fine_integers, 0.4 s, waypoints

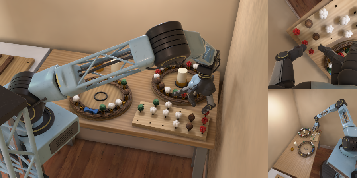R 718 -348 121, 0 1 -100, 24 97 1, 39, tips 0 -32 176, 30 125 157, 0 30 178, -30 122 160. Base. Camera -499 -821 1271, 63 44 -64, 57 -82 1
71800,-34825,12131,-3869,-31120,-154,3875,0,-3197,17566,3034,12453,15719,0,3008,17773,-3034,12161,15976,0,0,0

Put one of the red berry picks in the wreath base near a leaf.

71835,-38585,11715,-3382,-31206,-101,3902,0,-3211,17553,3034,12382,15727,0,2993,17796,-3034,12597,15545,0,0,2
